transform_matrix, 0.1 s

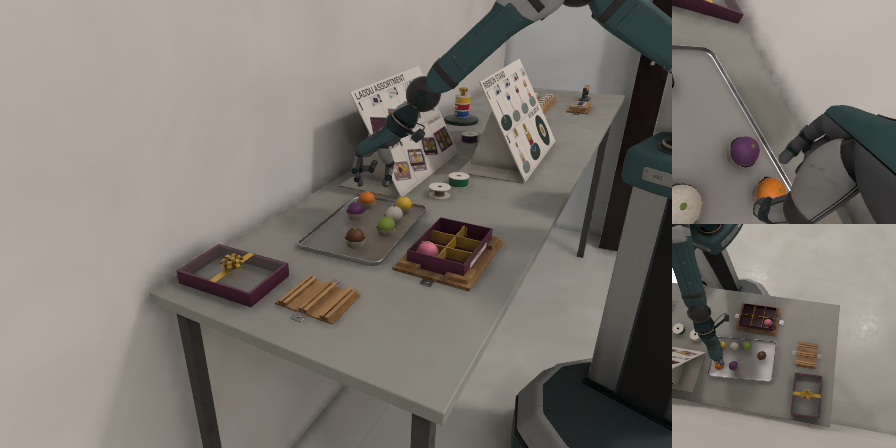R 435 -540 87, -7 -5 -100, 65 -76 -1, 28, tips 15 17 124, 15 76 125, 6 43 74. Base. Camera 1255 293 548, -58 -69 -44, -76 65 -3
matrix: 0.755 0.651 -0.074 0.435 0.649 -0.759 -0.048 -0.540 -0.087 -0.011 -0.996 0.087; gripper: 0.028; thumb: 0.015 0.017 0.124; index: 0.015 0.076 0.125; middle: 0.006 0.043 0.074
base: 0.000 0.000 0.000

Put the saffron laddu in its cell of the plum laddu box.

matrix: 0.775 0.628 -0.076 0.421 0.625 -0.778 -0.062 -0.573 -0.098 0.001 -0.995 0.072; thumb: 0.016 0.017 0.124; index: 0.015 0.077 0.125
base: 0.000 0.000 -0.001
